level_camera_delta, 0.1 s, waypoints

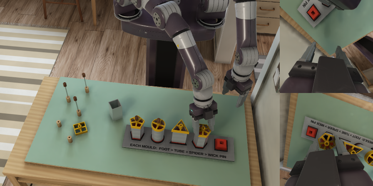R 249 1042 702, 12 94 -31, -94 0 -35, 54. L 368 975 810, 0 100 0, -53 0 85, 69. Base. Camera 2018, 0 76 65, 100 0 0

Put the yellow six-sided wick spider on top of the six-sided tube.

R500503501500500500490 L500499500500498500500 B500500500
